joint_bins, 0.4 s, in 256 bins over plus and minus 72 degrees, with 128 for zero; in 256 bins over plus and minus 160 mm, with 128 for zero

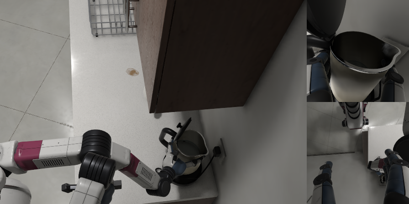R joints 148 5 74 74 147 99 155, 389 30 1417, 0 0 -100, 0 100 0, 126, tips 0 -75 145, 23 74 147, 0 74 147, -23 74 147. L joints 110 -4 13 71 66 65 53, 753 302 1096, 66 71 -25, 74 -66 8, 123, tips 0 71 146, 23 -64 147, 0 -69 147, -23 -73 147. Torso joints 303. Camera 402 -292 2463, 15 52 -84, 99 -14 9

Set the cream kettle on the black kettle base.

128 128 128 128 128 128 128 255 128 128 128 128 128 128 128 128 128 128 128 128 125 125 129 127 128 131 130 219 128 128 128 128 128 128 128 128 128 128 128 128 128
